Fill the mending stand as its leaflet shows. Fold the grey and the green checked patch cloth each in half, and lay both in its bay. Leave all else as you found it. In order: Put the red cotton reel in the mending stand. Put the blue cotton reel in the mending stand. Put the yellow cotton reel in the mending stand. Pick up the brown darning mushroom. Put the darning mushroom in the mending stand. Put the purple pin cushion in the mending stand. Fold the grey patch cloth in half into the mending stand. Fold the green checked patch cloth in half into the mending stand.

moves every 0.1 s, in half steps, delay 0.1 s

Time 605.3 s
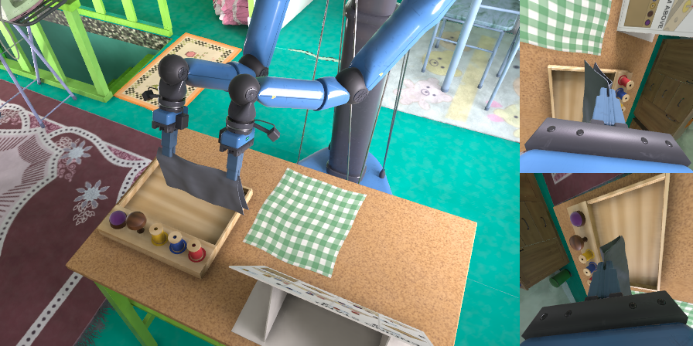C550 R424714452482590461539543581003e479700527 L468714430482590461461457419002e547686485

B506465502
B504476501
B502489500
hold
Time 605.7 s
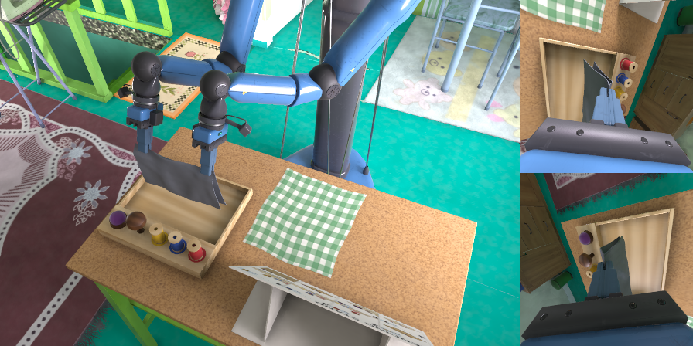C550 R410714455482590460539543581003e468700530 L455714434482590460461457419002e536686488

hold
hold
hold
hold
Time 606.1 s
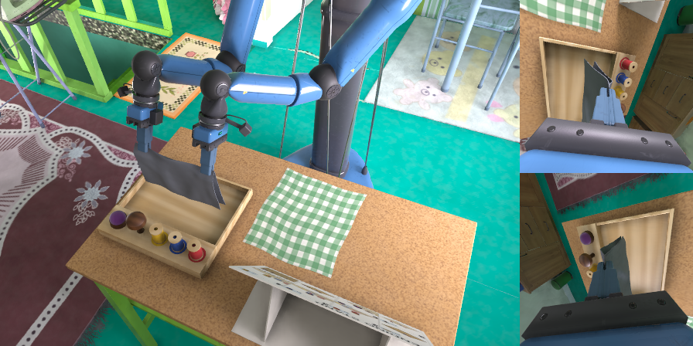C550 R412713455481590461538544581003e469700530 L457714433481590461462457418002e536686488

hold
hold
hold
hold
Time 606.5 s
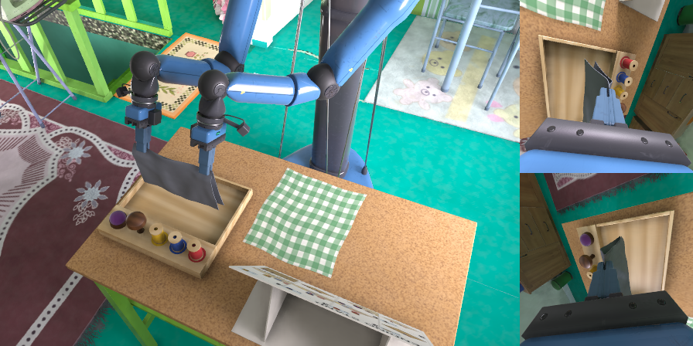C550 R411714455482590461539544581003e468700530 L456714434482590461461457419002e536686488

hold
hold
R488504477 L488502477
R477508451 L479506451
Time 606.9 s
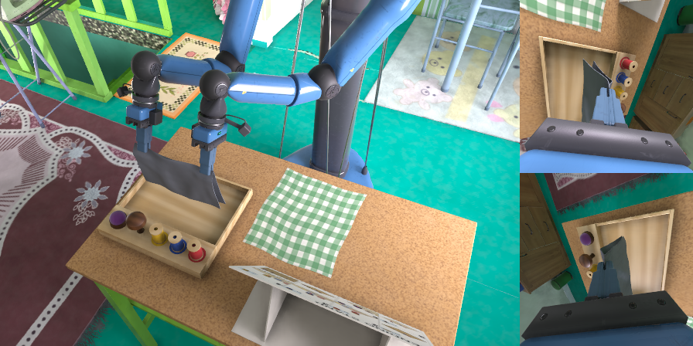C550 R411714455482590461538544581003e468700529 L456714433482590461461457419002e535684487

R470514433 L472514434
R469522429 L469524429
R474536442 L474536444
R484546464 L484546466
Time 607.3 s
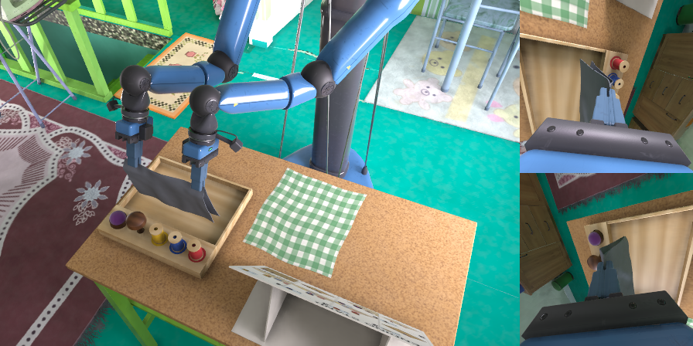C550 R405718440482590461538543582003e463694520 L450718419482590461461457418002e530675479

R496546491 L496546491497502504500
R504542511497500504500 L504542509
R511536527495502505500 L512538525495500503500
R516530536493502503500 L516532534493500503500
